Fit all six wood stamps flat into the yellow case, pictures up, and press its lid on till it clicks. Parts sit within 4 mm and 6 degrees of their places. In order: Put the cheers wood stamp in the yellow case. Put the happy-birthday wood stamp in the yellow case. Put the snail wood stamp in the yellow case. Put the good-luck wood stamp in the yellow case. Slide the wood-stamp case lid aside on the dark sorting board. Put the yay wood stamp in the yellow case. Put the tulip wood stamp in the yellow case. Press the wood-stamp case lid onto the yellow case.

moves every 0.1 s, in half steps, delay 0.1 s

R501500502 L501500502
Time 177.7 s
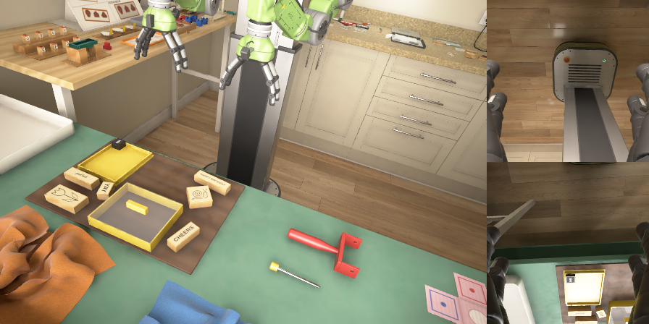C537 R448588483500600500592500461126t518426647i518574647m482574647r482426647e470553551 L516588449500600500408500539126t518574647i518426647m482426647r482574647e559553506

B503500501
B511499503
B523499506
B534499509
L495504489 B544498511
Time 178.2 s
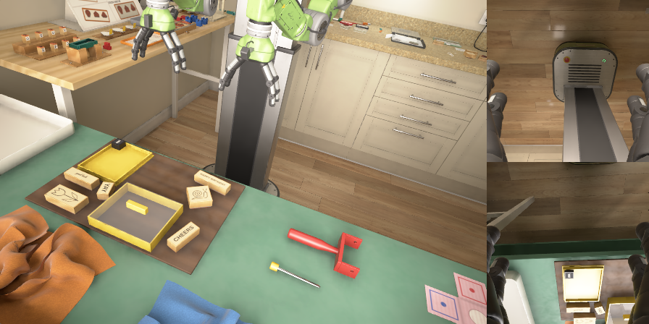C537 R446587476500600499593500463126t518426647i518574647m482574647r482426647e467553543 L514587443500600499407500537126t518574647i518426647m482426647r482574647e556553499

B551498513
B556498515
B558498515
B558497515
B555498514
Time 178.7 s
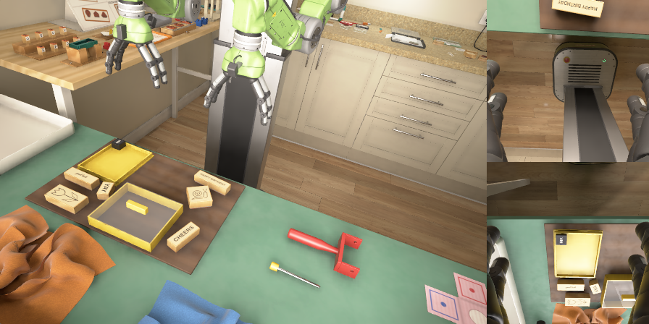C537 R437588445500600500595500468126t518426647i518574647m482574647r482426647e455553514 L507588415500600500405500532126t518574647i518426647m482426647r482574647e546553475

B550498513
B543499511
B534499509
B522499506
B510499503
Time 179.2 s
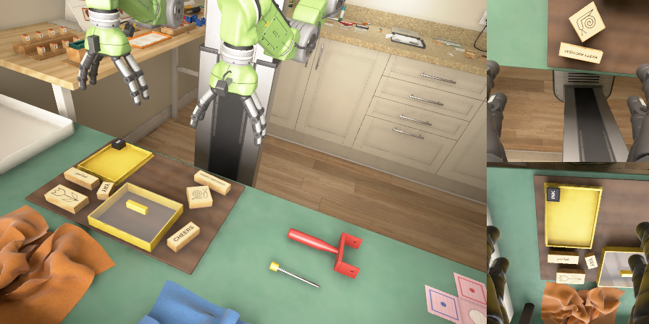C537 R432588422500600500596500471126t518426647i518574647m482574647r482426647e448553494 L504588395500600500404500529126t518574647i518426647m482426647r482574647e541553458

hold
hold
hold
hold
hold
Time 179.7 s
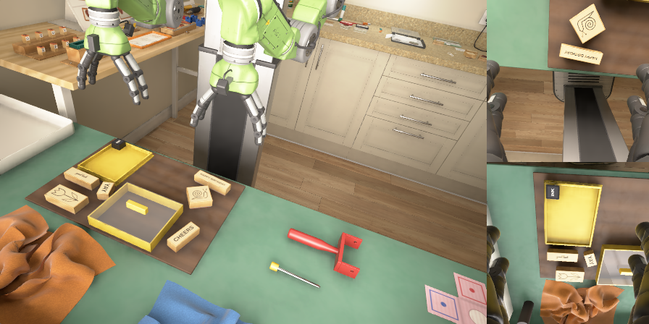C537 R433588423500600500596500471126t518426647i518574647m482574647r482426647e448553493 L504588396500600500404500529126t518574647i518426647m482426647r482574647e540553457

hold
R500498500
hold
hold
hold
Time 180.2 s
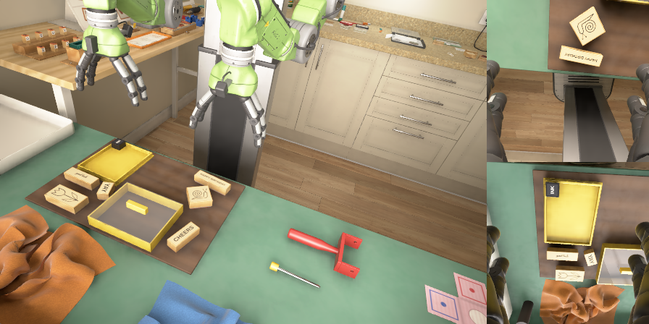C537 R432588423500600500596500471126t518426647i518574647m482574647r482426647e448553493 L504588395500600500404500529126t518574647i518426647m482426647r482574647e540553457

hold
hold
hold
hold
hold
hold
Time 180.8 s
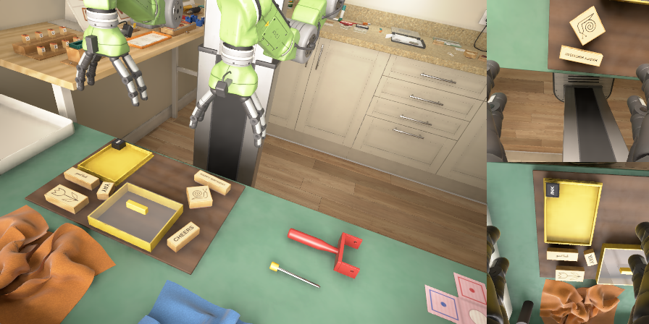C537 R432588423500600500596500471126t518426647i518574647m482574647r482426647e448553493 L504588395500600500404500529126t518574647i518426647m482426647r482574647e540553457

hold
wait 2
R510506489500502500500t500504500i500496500m500496500r500504500 L507500496
R524514474500506500500t500510500i500490500m500490500r500510500 L516500488
R544526453501510502500t500512500i500489500m500489500r500511500 L530500476
R561534434501514502500t500510500i500489500m500489500r500511500 L540498465
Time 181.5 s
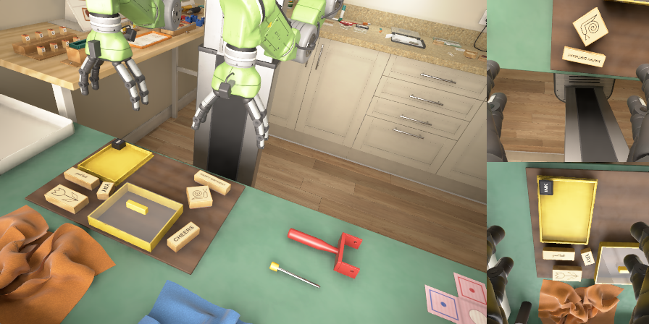C537 R437591418499600501595501467113t518436647i518564647m482564647r482436647e447556488 L507588393500600500404500529126t518574647i518426647m482426647r482574647e540553456

R570540422499516503500t500507500i500489500m500489500r500511500e498526434 L547498461
R572540421498516501500t500505500i500489500m500489500r500511500e505516434 L548498460
R571540424498516501500t500505500i500489500m500489500r500511500e512512433 L548500463
R571540424497516499500t500506499i500489499m500489499r500511499e516514428 L548498463
R571542424497516499500t500507500i500489495m500489495r500511495e521516425 L548498463
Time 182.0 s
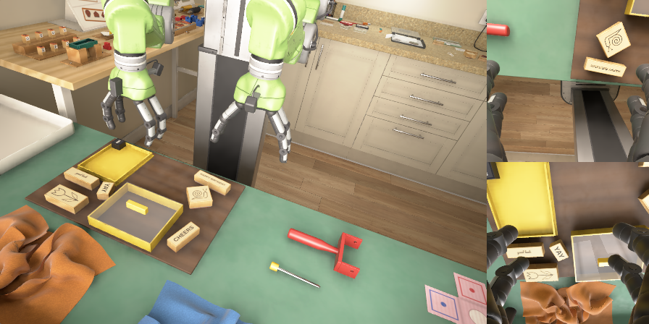C537 R455602397497600502589504454086t518446647i518548647m482548647r482452647e449560469 L519588382499600500404499529126t518574647i518426647m482426647r482574647e539552452

R571540424497516499500t500508500i500488490m500489490r500512490 L547498461
R573540423498516501500t500509498i500487485m500487485r500513485 L547500461
R572540421498516501500t500509495i500489489m500489489r500511489 L548498463
R571540424497516499500t500509491i500490493m500490493r500510493 L546498464
R569540425497516499500t500509488i500491498m500491498r500509498 L546498464
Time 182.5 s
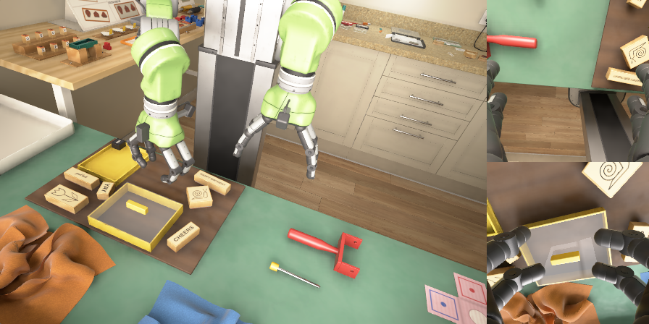C537 R473613377496600504581506442052t518460642i518529631m482529631r482471631e457562448 L531588372499600500404499529126t518574647i518426647m482426647r482574647e540551444

R569540425497518499500t500511489i500494499m500494499r500506499 L546498464
R566538427497516499500t500509493m500496500 L543498466
R552530442497512499500t500508497 L533498474
R534518464496508498500t500501501i500499500m500499500 L520498483
R514508485t500501499i500495499m500496499r500505499 L509498495
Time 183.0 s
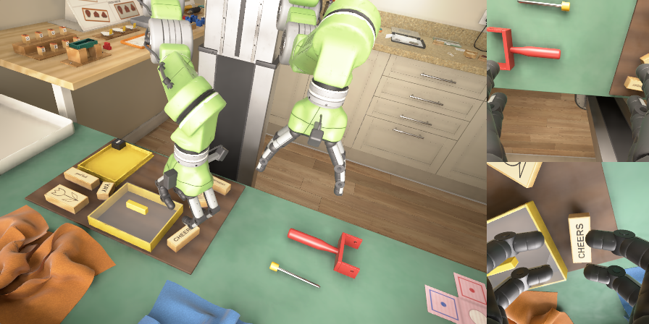C537 R488622360495600505574507433033t518474631i518523630m482523631r482477630e466556430 L541588363499600501404499529126t518574647i518426647m482426647r482574647e541550437

Rt500503499i500499500m500499500r500501500
R498498504497500499500i500499500m500499500r500501500
Rt500504500i500502500m500502500r500498500
hold
hold
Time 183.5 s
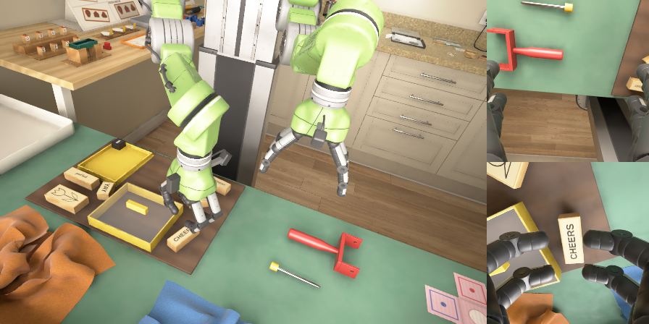C537 R489622360496600504573506432028t518477630i518522630m482522630r482478630e466556430 L541588363500600500404500529126t518574647i518426647m482426647r482574647e541550436

R499516498500490500500
R498534497499480498500
R497542499499484498500
R498538501
R498530501
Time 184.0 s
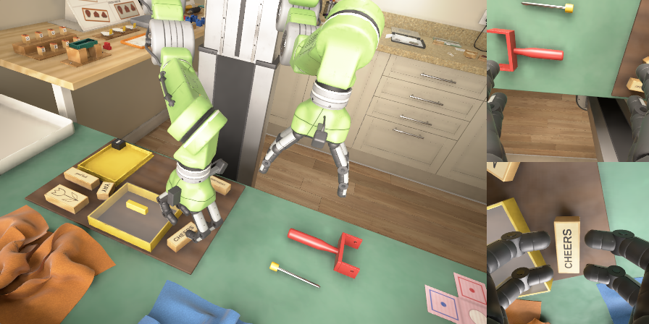C537 R489630359496600504579505440029t518478630i518522630m482523630r482477630e467557429 L541588363500600500404500529126t518574647i518426647m482426647r482574647e541550437

R499520503498500501500t500503500i500498500m500498500r500502500
R499508503t500505500i500495500m500495500r500504500
Rr500504500
Rt500503500i500496500m500495500r500504500
Rt500502500i500496500m500495500r500504500
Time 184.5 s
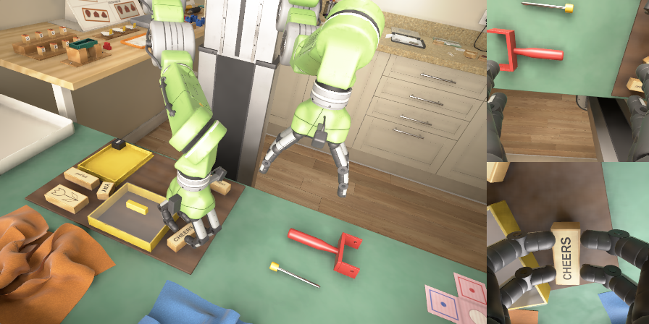C537 R489633359496600503579505440019t518483630i518518630m482518630r482481630e467558429 L541588363500600500404500529126t518574647i518426647m482426647r482574647e541550437

Rt500502500r500504500
Rt500499500i500499500m500499500r500501500 L499498503
Rt500501498i500496498m500496498r500504498
Rt500499500i500500501m500499500r500500501
Rt500502499i500497499m500497499r500503499
R498494501t500501501i500501501m500501501r500500501
R498476501t500501500i500498500m500499500r500502500
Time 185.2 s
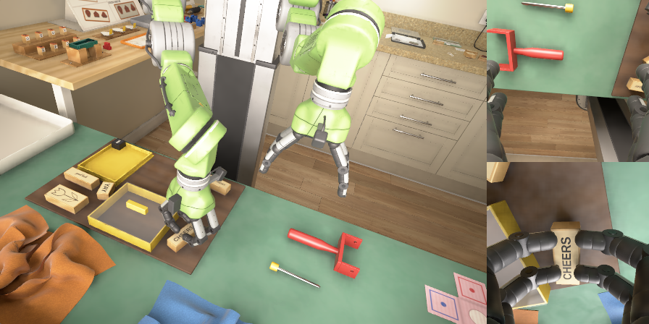C537 R489633359496600503579505440013t518484630i518514630m482513630r482486630e467558429 L541588363500600500404500529126t518574647i518426647m482426647r482574647e541550437

R496456505t500501501i500501501m500502501r500499501
R487446517500498500500
R468446533500496500500
R441454558500494500500
R418466581502492499500
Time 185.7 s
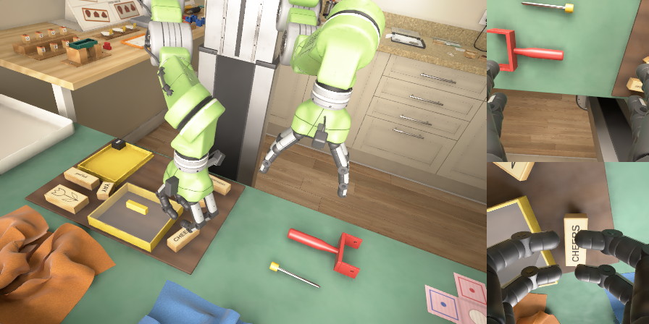C537 R485621363496600502581504441012t518486631i518514631m482514630r482486630e462561437 L541588363500600500404500529126t518574647i518426647m482426647r482574647e541550437

R405482595502490499500
R403494596502490499500
R403500596503490501500
R407502594503488501500
R405502595503488501500
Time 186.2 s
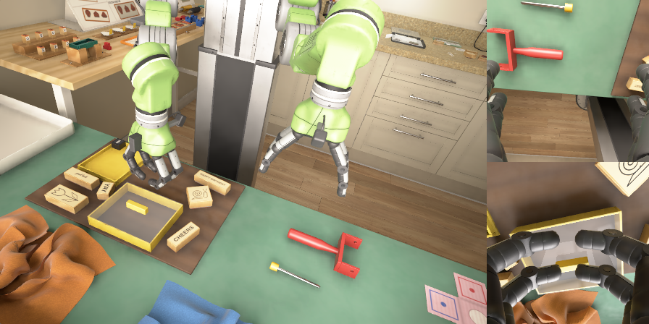C537 R461618386498600501586503448012t518486631i518514631m482514630r482486631e450570463 L541588363500600500404500529126t518574647i518426647m482426647r482574647e541550436

R405502595501490502500
R405502595501490502500
R406504597503490501500
R405514595503490501500
R408526591501490502500e513494574
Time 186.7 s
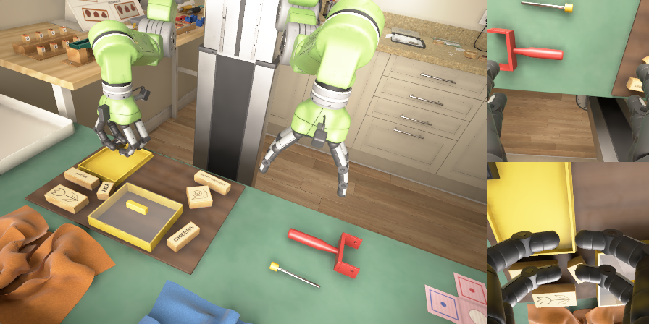C537 R437618410499600500590501457012t518486631i518514631m482514630r482486631e447571487 L541588363500600500404500529126t518574647i518426647m482426647r482574647e541550436

R430530571501492502500
R456524547501494502500
R477514525
hold
hold
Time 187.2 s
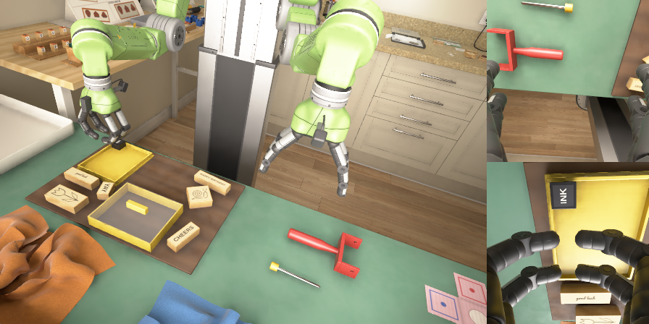C537 R424623423499600500592501461012t518486631i518514631m482514630r482486631e449570495 L541588363500600500404500529126t518574647i518426647m482426647r482574647e541550436

R501500502
R503500501t500497500i500503500m500503500r500497500
R513494490500502500500t500492500i500508500m500508500r500492500
R529488471
R555490444500506500500
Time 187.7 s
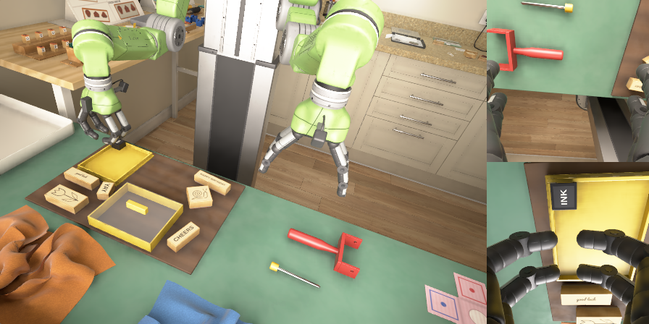C537 R425623421498600500592502461022t518481631i518519631m482519631r482481631e448571493 L541588363500600500404500529126t518574647i518426647m482426647r482574647e541550436

R578496424501508502500
R592500411500510500500
R594500408500510500500
R594498408500510500500
R593496410499510498500
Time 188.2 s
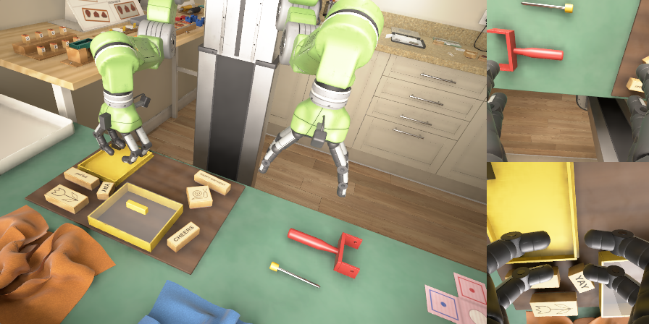C537 R446622400496600502589504454028t518478631i518522631m482522631r482478631e447572473 L541588363500600500404500529126t518574647i518426647m482426647r482574647e541550436

R593498410499510498500
R593498410497510499500
R592498409497510499500
R592498409497510499500
R592496409499510498500
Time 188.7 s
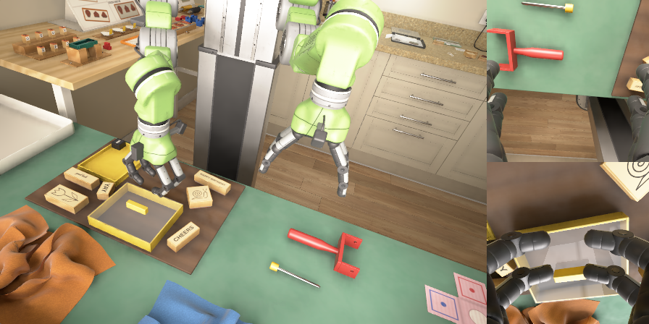C537 R471623377496600503584505446028t518478631i518522631m482522631r482478631e457566447 L541588363500600500404500529126t518574647i518426647m482426647r482574647e541550437

R588498413499510498500
R568502434497508499500
R543506459
R519506482496502498500
hold
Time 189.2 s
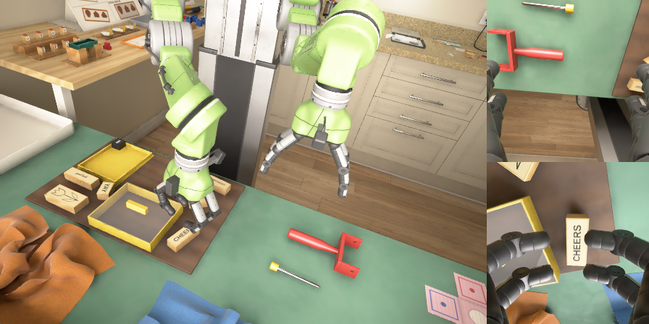C537 R488624359495600504580507441028t518478631i518522631m482522631r482478631e466556430 L542588363500600500404500529126t518574647i518426647m482426647r482574647e541550437

hold
hold
hold
hold
R498516501
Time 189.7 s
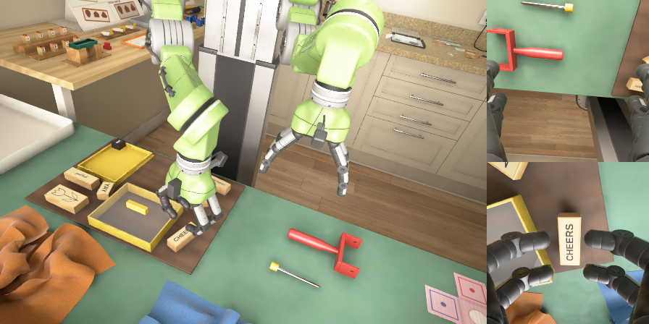C537 R488624359496600503580505441028t518478631i518522631m482522631r482478631e466557430 L541588363500600500404500529126t518574647i518426647m482426647r482574647e541550437

R497534502
R498542504
R498538501
R499528503
R499518503t500504500i500497500m500497500r500503500
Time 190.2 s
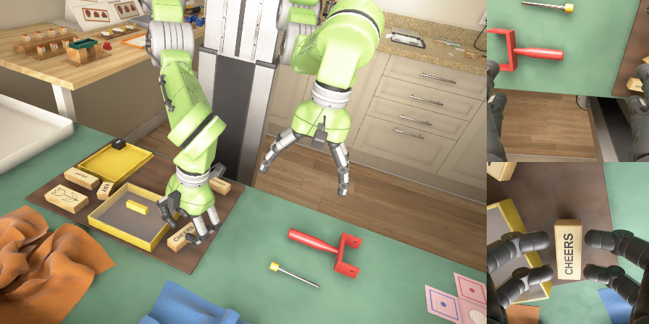C537 R488633359496600504580505441028t518478631i518522631m482522631r482478631e467558429 L541588363500600500404500529126t518574647i518426647m482426647r482574647e541550437

R499508503t500506500i500495500m500495500r500505500
Ri500495500m500495500r500505500
Rt500499500i500499500m500495500r500505500
Rt500500499i500497499m500498499r500502499
Rt500502498i500494497m500495497r500505497
R498498504
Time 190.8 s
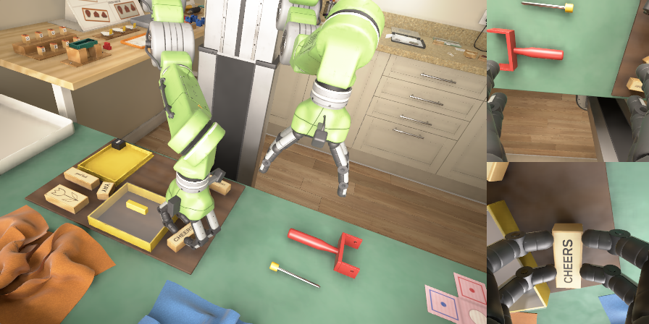C537 R488634359496600503580505441022t518481630i518519631m482519631r482481631e467558429 L541588363500600500404500529126t518574647i518426647m482426647r482574647e541550437

R498478504
R496458505r500505498
R486444515t500503498i500495498m500495498r500506497
R470446532500496500500t500504498i500494497m500494497r500507497
R442454559500494500500i500493497m500493497r500508497
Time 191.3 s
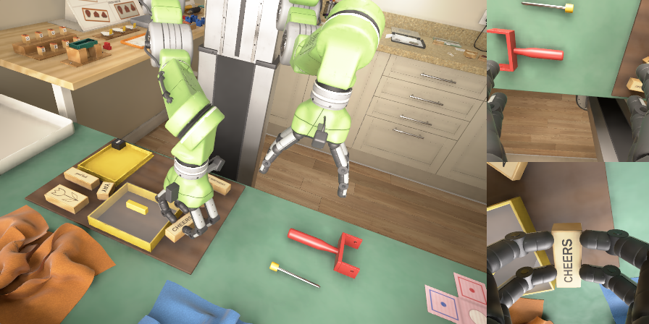C537 R486625362496600502581504441021t518481630i518518630m482518630r482481630e464560434 L541588363500600500404500529126t518574647i518426647m482426647r482574647e541550437

R419464583502492499500
R407480594502490499500
R405492595502490499500t500505498r500508496
R405500595503490501500
R405502595503490501500
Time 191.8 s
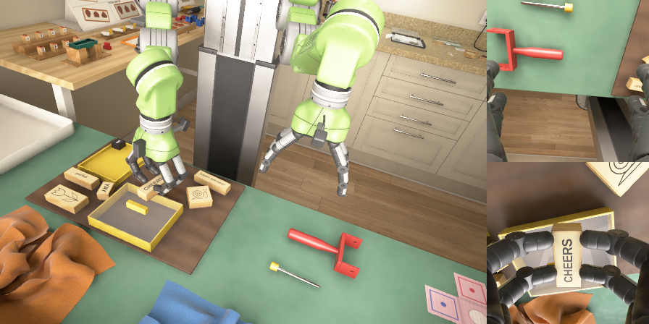C537 R463619384498600501586502448021t518481630i518518630m482518630r482481631e452570458 L541588363500600500404500529126t518574647i518426647m482426647r482574647e541550436

R405502595501490502500
R406502597501490502500
R406502597503490501500
R406504597503490501500
R407514594501490502500
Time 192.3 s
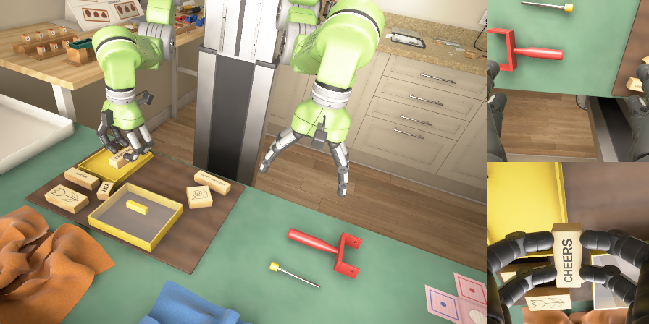C537 R439620408499600500590501456021t518481630i518518630m482518630r482481631e446573483 L541588363500600500404500529126t518574647i518426647m482426647r482574647e541550436

R412524591501490502500
R431528573503492501500
R454524548
R477516525501498502500
hold
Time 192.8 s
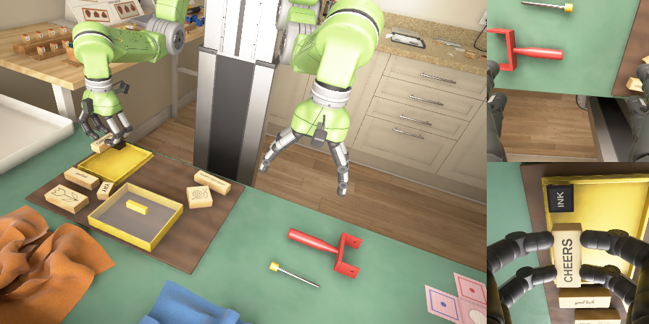C537 R424625424499600501592501461021t518481630i518518630m482518630r482481631e450573496 L541588363500600500404500529126t518574647i518426647m482426647r482574647e541550436

hold
hold
R500502500
R500504500499500503500
R498510501
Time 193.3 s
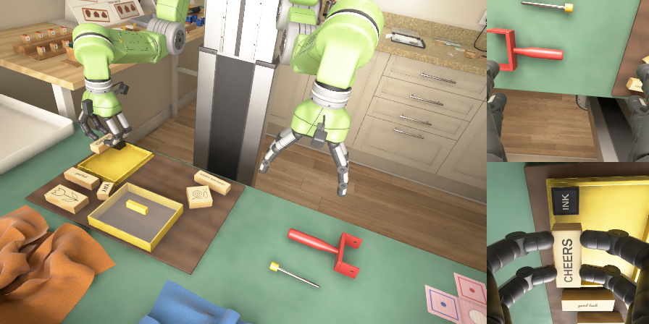C537 R424626424498600501592502461021t518481630i518518630m482518630r482481631e450573496 L541588363500600500404500529126t518574647i518426647m482426647r482574647e541550436

R499516503
R501520502
R501520502
R501520502
R499516503
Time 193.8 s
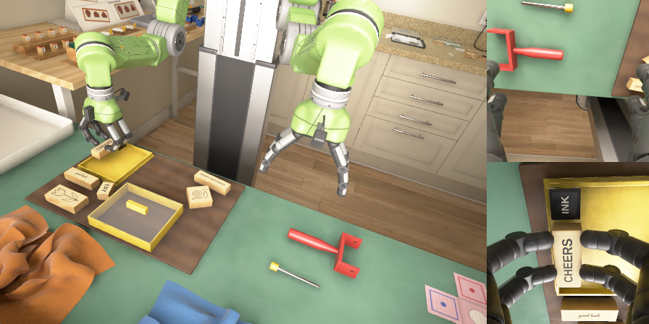C537 R424631424497600501592503461021t518481630i518518630m482518630r482481631e450575496 L541588363500600500404500529126t518574647i518426647m482426647r482574647e541550436

R498510504
R497504506
hold
R500500504t500505496
hold
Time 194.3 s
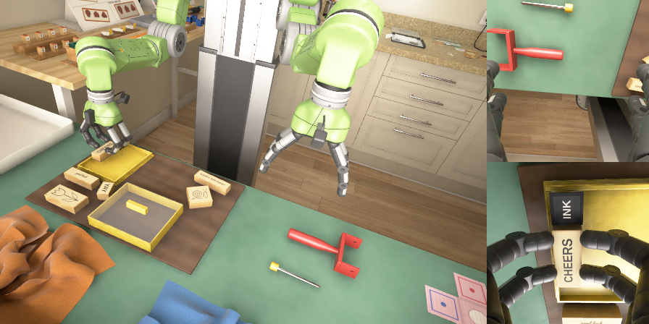C537 R423633424497600501592503461021t518481630i518518630m482518630r482481631e450575497 L541588363500600500404500529126t518574647i518426647m482426647r482574647e541550436

hold
hold
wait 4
Rt500502499i500496499m500496499r500504499
Rt500500501i500499500m500499500r500501500
Rt500499500i500501500m500501500r500499500
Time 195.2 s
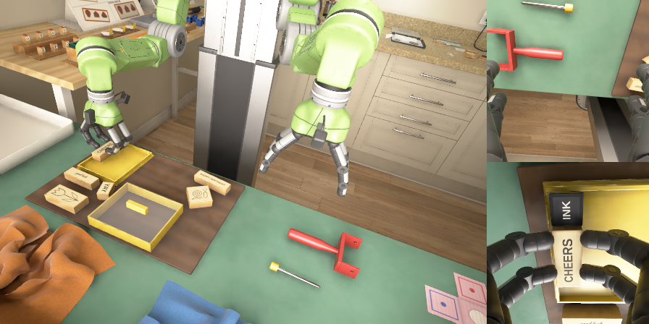C537 R424633425497600500592503461021t518481630i518518631m482519631r482481631e450575497 L541588363500600500404500529126t518574647i518426647m482426647r482574647e541550436

R499500503t500498500i500502500m500502500r500498500
Rt500497500i500503500m500503500r500497500
Rt500497500i500503500m500503500r500497500
hold
hold
Ri500501500m500501500
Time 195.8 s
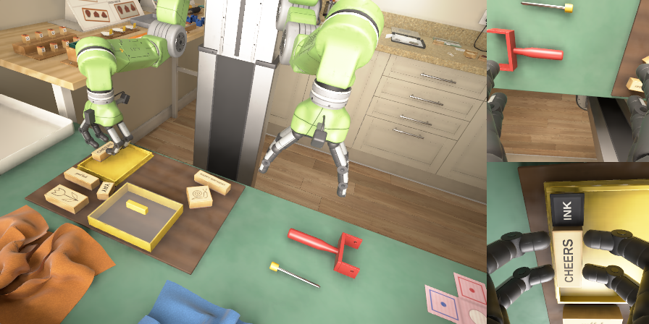C537 R423633425497600501592503461029t518477630i518522631m482522631r482478631e450575497 L541588363500600500404500529126t518574647i518426647m482426647r482574647e541550436

hold
R499490503
R499476503
R511464498499494498500
R528456493499484498500
R558456484500466500500
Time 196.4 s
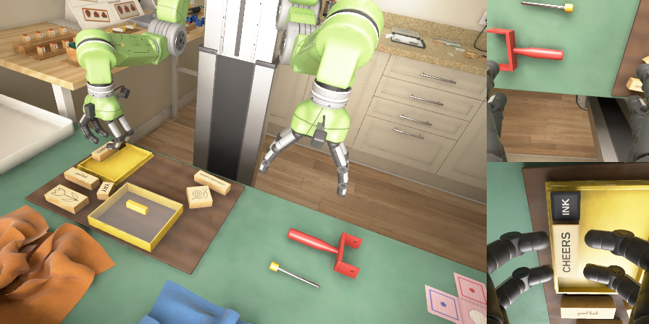C537 R426626424498600500594502466029t518477630i518522631m482523631r482478631e450574497 L541588363500600500404500529126t518574647i518426647m482426647r482574647e541550436

R591470474502446499500
R616486469502434499500
R625494464501430497500
R626498466501428497500
R626500466500426496500
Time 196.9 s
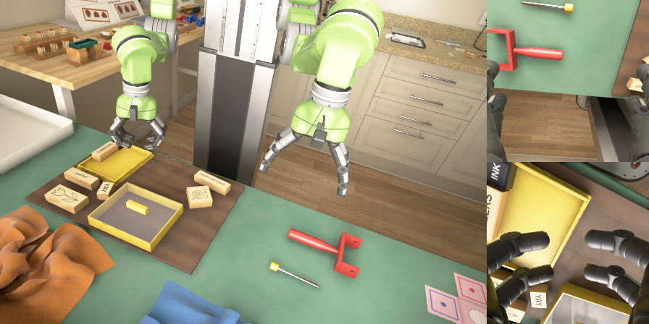C537 R454622416497600500598503521029t518477630i518522631m482523631r482478631e446572491 L541588363500600500404500529126t518574647i518426647m482426647r482574647e541550436

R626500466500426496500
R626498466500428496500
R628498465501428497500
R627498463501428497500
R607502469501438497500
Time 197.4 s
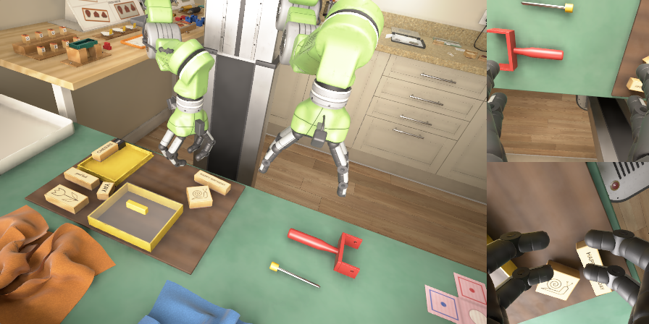C537 R487622406498600500565501576029t518477630i518522631m482523631r482478631e453571474 L541588363500600500404500529126t518574647i518426647m482426647r482574647e541550436

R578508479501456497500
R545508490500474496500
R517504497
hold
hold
